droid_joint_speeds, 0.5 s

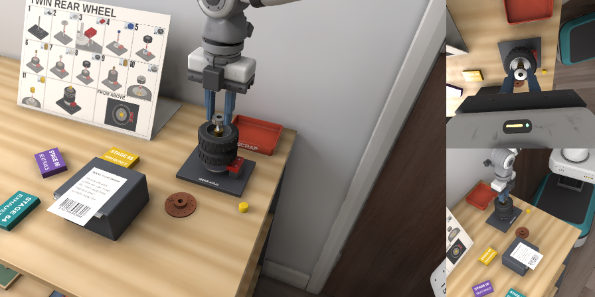R joints 20 32 78 0 70 -96, 631 -203 154, 1 -1 -100, -97 24 -1, 26. Torso joints 317. Camera 553 304 492, 10 -77 -63, -99 -17 4

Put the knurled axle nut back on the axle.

[0.00, 0.02, 0.04, 0.00, -0.06, 0.00, 1.00, 0.000]
